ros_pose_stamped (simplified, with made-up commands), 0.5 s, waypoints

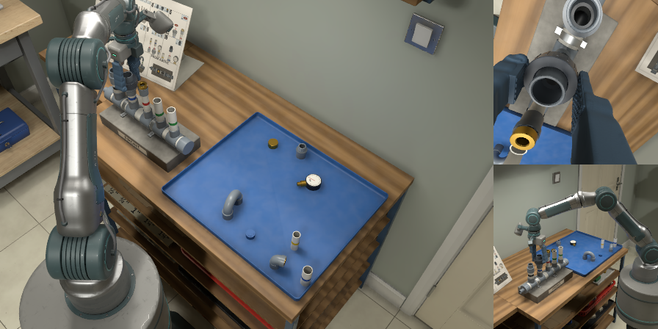R 528 410 202, -1 1 -100, 98 18 0, 54. Base. Camera -138 -607 1209, 48 40 -78, 65 -76 1
pose: {position: {x: 0.5284, y: 0.4095, z: 0.2024}, orientation: {x: -0.639, y: -0.770, z: 0.000, w: 0.004}}
gripper: {position: 0.0543}
base: {forward: 0.0000, left: 0.0000, turn_left: 0.000}

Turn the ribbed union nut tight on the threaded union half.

pose: {position: {x: 0.5263, y: 0.3945, z: 0.2016}, orientation: {x: -0.818, y: -0.575, z: -0.001, w: 0.002}}
gripper: {position: 0.0542}
